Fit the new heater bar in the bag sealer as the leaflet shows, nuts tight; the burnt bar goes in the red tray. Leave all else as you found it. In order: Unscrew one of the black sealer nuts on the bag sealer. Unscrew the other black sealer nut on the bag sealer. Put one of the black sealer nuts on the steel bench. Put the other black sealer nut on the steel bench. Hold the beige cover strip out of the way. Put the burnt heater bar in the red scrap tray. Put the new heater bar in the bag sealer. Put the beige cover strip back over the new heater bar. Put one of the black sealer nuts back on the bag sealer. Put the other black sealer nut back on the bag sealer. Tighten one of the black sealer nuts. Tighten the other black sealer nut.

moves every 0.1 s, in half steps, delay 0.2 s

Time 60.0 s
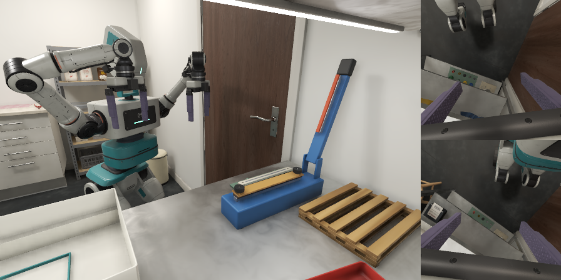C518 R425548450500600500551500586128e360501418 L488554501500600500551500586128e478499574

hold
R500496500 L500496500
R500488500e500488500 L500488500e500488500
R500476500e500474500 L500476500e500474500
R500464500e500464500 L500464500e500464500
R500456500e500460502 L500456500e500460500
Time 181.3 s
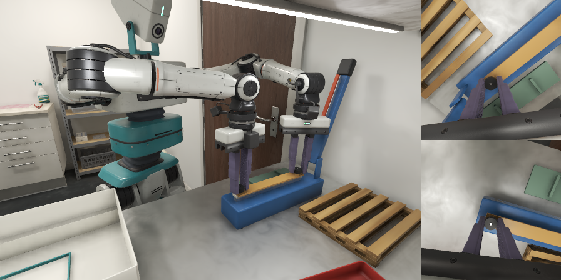C518 R519576374500600500583500556025e448500351 L569575401500600500401500511025e541496469

R498500500500594500500 L500500500500592500500
R500500500500594500500 L500500500500592500500
R500500500500594500500 L500500500500594500500
R500500500502596500500 L500500500500594500500
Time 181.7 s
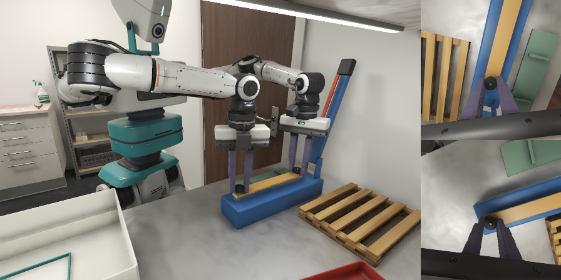C518 R519576374500600499599500486026e449498352 L569575401500600500434500575025e542498470

R498500498502598500500 L500500500500594500500e500500502
R498500498500596500500 L500500500500594500500
R498500500500596500500 L500500500500596500500
R500500500500596500500e501482506 L500500500500598500500
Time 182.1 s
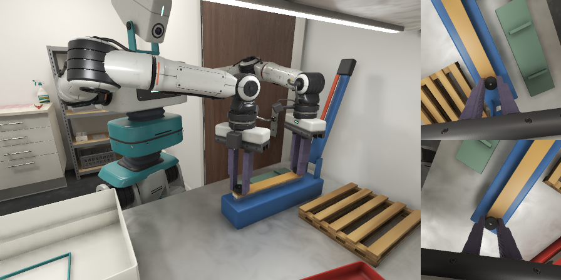C518 R519576374500600500573500431026e448497352 L569575401500600500488500599025e542498470

R500500500500590500500 L500500500500590500500
R500500500500558500500 L500500500500556500500
L500500500500524500500
hold
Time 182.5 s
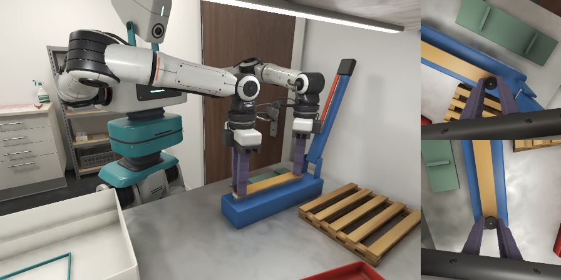C518 R519576374500600500517500402026e449494353 L569575401500600500550500587026e543500470

hold
R500500500500502500514 L500500500500504500514
hold
hold
hold
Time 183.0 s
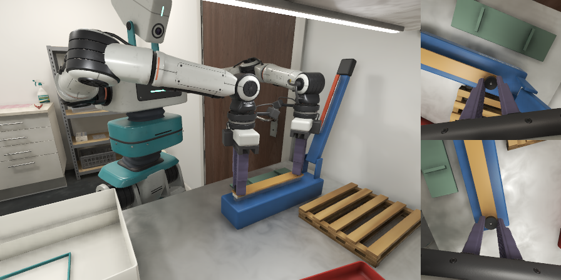C518 R519576374500600500513500401026e449494353 L569575401500600500554500584026e543500470

hold
hold
R500498500
R500490500 L500490500
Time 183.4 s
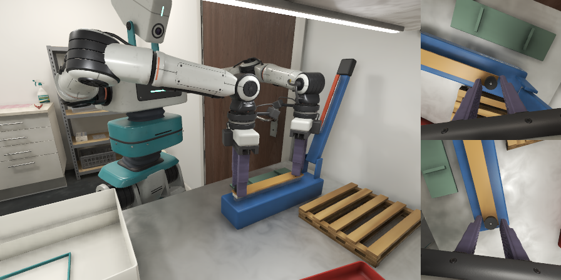C518 R519576374500600500512500401040e449494353 L569575401500600500555500584040e543500470

R500478500500500500511 L498480502500500500511
R493464507 L493464507
R483454514500500500530 L485454513500500500530
R468450527 L470448527
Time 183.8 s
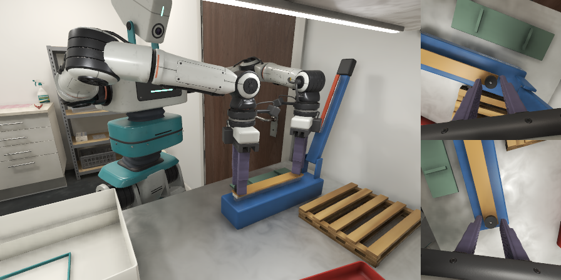C518 R519572374500600500512500401040e448491353 L569573401500600500555500584040e543498472

R453450538 L455448540e512452561
R436454552 L441454556e512450571
R427460561 L429462565
R431468558 L433468562
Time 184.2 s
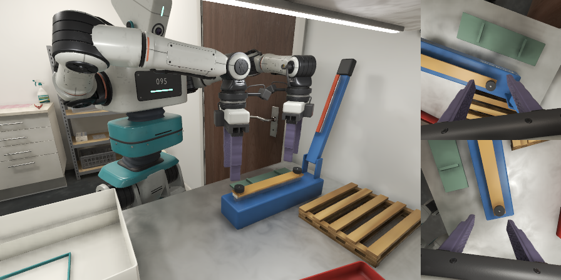C518 R511562381500600500512500401070e441484352 L561562408501600499555500584070e545488484

R440474550 L442474551
R457480536 L457482538
R472488523 L472488525
R487494511 L487494511
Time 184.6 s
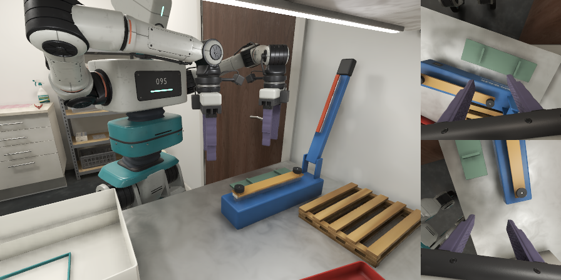C518 R498556392501600500513499401070e436479351 L549555419501600499555500584070e547483494

R496498504
hold
hold
hold
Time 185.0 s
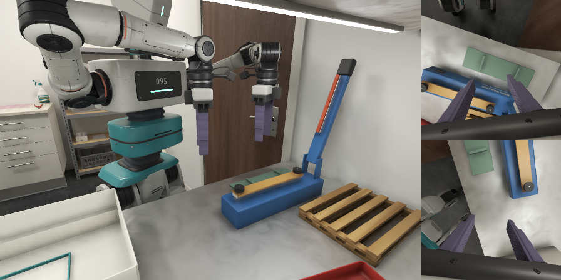C518 R495554395500600500512500401070e435478351 L546554422500600500555500584070e547482497

hold
hold
hold
hold
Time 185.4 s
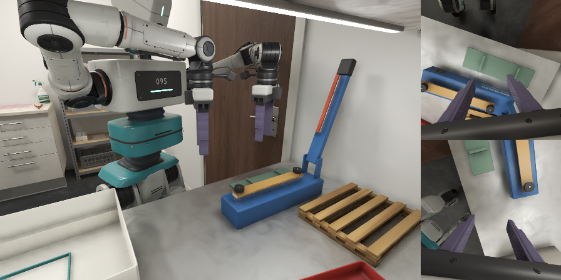C518 R495554395500600500512500401070e435478351 L546554422500600500555500584070e547482497

hold
hold
hold
hold
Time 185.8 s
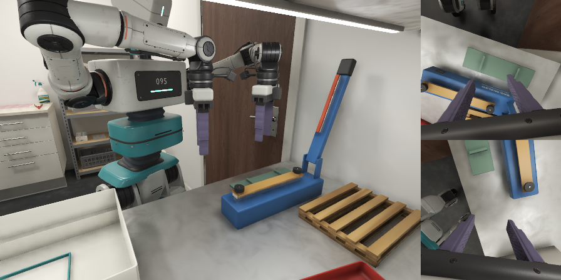C518 R495554395500600500512500401070e435478351 L546554422500600500555500584070e547482497

done
